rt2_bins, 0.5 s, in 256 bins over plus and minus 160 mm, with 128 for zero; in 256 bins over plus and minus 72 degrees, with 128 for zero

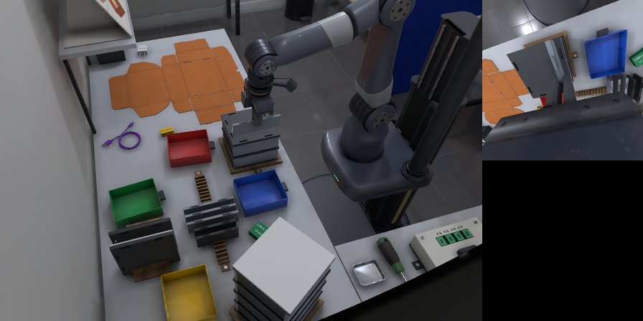R 442 12 194, 1 -9 -100, -5 100 -9, 7. Base. Camera 686 800 969, -16 -64 -76, -97 25 -1

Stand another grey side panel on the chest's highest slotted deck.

0 128 128 115 134 129 127 255 128 128 128
